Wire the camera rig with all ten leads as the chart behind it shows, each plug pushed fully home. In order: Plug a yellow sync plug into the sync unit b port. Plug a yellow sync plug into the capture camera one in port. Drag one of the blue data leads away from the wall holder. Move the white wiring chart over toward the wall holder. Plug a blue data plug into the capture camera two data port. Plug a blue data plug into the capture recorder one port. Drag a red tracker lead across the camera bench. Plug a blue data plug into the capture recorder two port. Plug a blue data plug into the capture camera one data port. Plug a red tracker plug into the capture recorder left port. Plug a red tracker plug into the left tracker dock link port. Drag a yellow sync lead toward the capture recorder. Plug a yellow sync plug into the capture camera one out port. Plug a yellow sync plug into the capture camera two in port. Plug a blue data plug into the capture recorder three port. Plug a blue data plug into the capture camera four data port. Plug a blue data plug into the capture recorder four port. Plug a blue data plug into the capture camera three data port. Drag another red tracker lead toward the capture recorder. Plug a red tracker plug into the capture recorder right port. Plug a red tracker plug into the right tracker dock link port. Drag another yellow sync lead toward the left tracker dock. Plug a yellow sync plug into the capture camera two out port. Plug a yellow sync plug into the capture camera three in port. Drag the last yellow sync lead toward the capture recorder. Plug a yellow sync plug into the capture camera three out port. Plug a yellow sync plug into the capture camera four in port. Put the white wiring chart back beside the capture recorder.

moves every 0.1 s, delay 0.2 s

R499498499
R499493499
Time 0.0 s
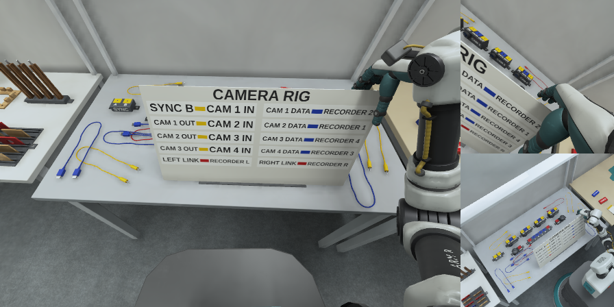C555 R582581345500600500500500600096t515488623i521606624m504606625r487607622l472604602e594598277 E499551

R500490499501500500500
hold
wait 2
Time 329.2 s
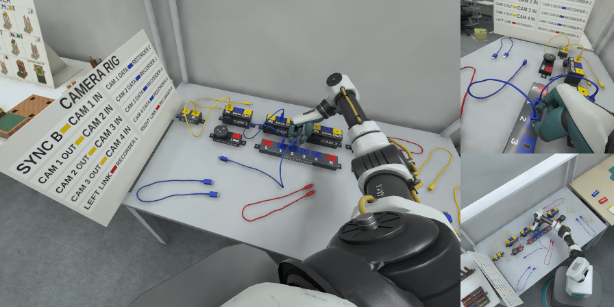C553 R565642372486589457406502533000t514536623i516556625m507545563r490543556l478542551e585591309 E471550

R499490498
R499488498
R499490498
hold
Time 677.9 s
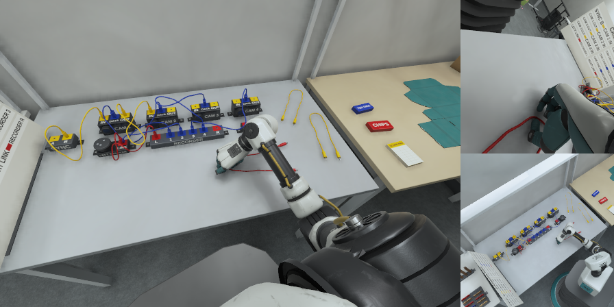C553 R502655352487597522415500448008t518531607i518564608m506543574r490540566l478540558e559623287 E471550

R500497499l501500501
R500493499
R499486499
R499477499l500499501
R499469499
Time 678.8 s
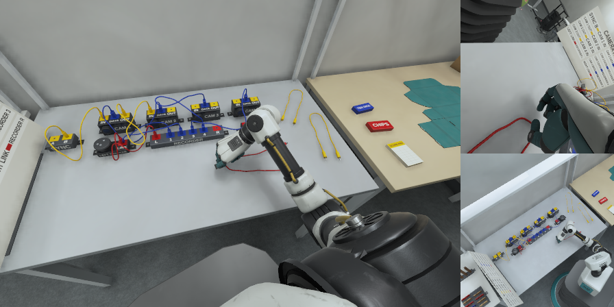C553 R502645352487597522415500448008t518531606i518564608m506543575r490540566l478539560e562620290 E471550

hold
Rt500499501i499501502
Rt501493509i498509511
Rt501478517i497525517
Rt500466515i498533512
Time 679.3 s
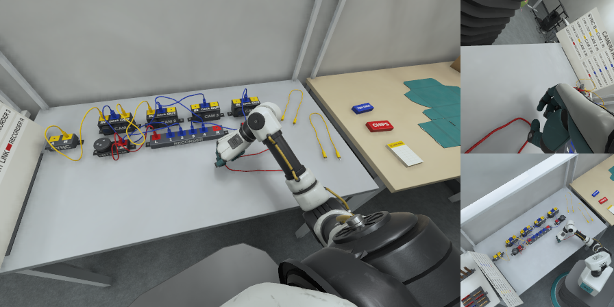C553 R502644352487597522415500448012t518529609i517567613m507543575r490540566l478539560e563620290 E471550

Rt498467506i500526504
Rt497479500i501516499
hold
hold
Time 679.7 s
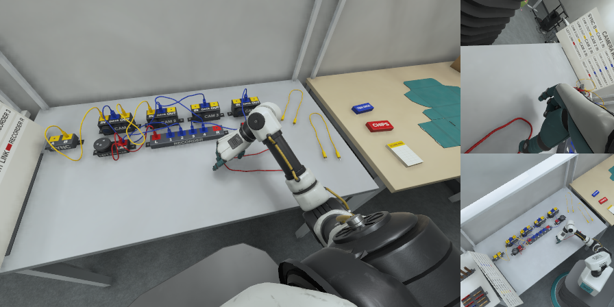C553 R502644352487597522415500448067t517491624i515603624m507543575r490540566l478539560e563620290 E471550

hold
R505494502502505500500t500511501i500489501
R513491506503512499500
R523491511505520498500t500514501i500486501
R528493513506525498500t499512500i499487500
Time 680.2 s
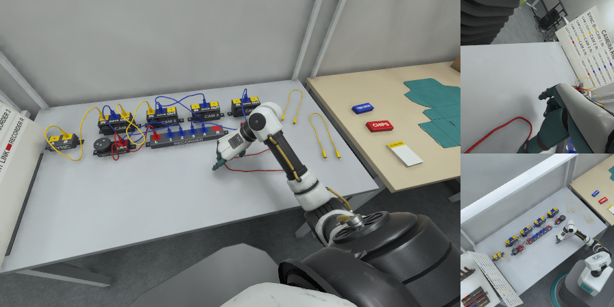C553 R504643353489596525412501453058t516497624i515596625m507543575r490540566l478539560e567619290 E471550

R532495516507529498500t499512500i499487500
R534495517508532498500t500512500i500489500
R536497519509533498500t500511500i500488500
R535497519509533498500t500510500i500488500
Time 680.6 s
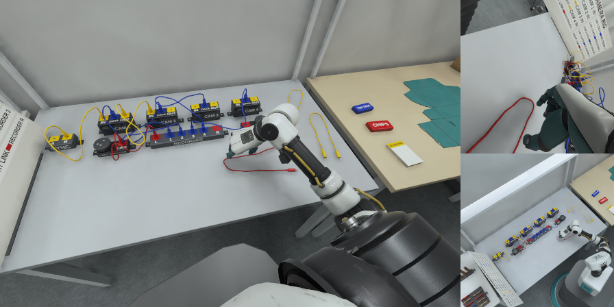C553 R517641360503594534401507489035t515511625i515580625m507543575r490540566l478539560e583612286 E471550

R536497520508533498500t500509500i500493500
R536497521508534498500t500509500i500495500
R536497521508534497500t501502499i501494499m500500499r500500499
R536498521509534497500t501511497i502484496m500500497r500500497l501501498
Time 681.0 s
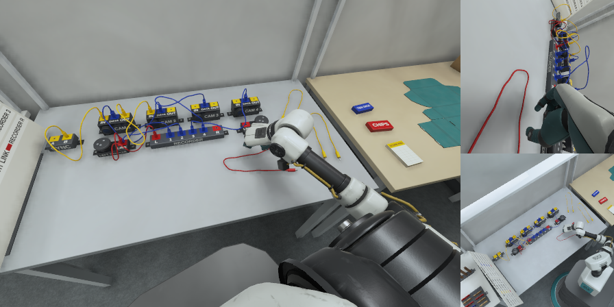C553 R532640368521590539406508533018t515523625i515569626m507543575r490540566l478539560e592606281 E471550

R536498521509534497500t500504499i500496499m500501500r500500499l500501500
R536498521508534497500t501514497i501490497m500500499r500500499l500501499
R534498520507532497500t500499501i500503501m500500501r500500501l500500501
R530498518507528497500t499495502i499508502r500500501
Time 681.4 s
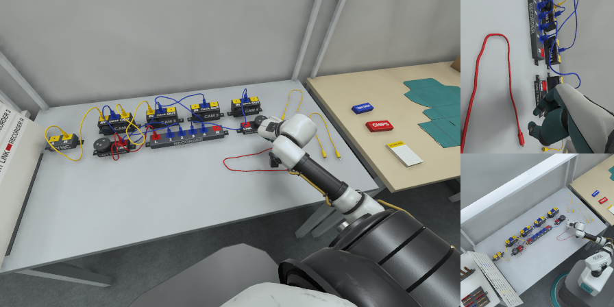C553 R545640375538585536426505567006t516530623i516560623m507544573r490540565l479539559e590610278 E471550

R524499514505523497500
R518498511504517498500r500500501
R510498506502510498500
R504499501501504499500
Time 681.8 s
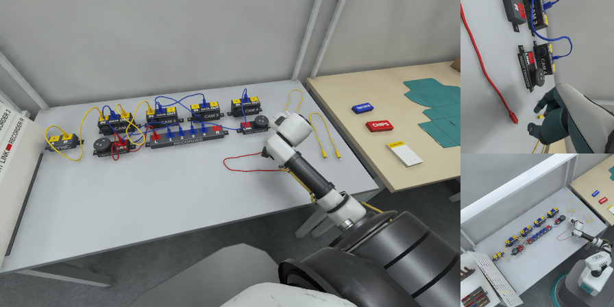C553 R557639381552582526455500589012t515528624i515566625m507543574r490540566l479539559e581616280 E471550

hold
hold
hold
R497504498502501495500
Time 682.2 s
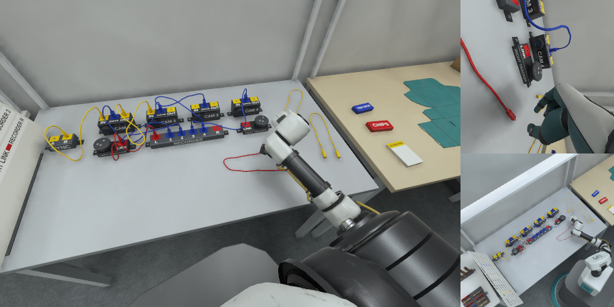C553 R558639382553581525458500591013t515527625i515566625m507543574r490540566l479539559e580617280 E471550

R495510496505501489500
R493514493506501486500
R493514493507501485500
R493514493507501485500
